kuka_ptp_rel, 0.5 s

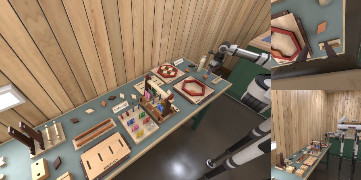R joints 96 90 -85 114 -89 92 20, 596 -286 112, 4 -1 -100, -4 -100 1, 54. Torso joints 672. Base. Camera 243 703 809, 58 -38 -72, -58 -82 -4

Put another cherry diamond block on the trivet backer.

PTP_REL {A1 3.98, A2 -4.91, A3 -2.60, A4 2.94, A5 -13.10, A6 -10.62, A7 13.82}
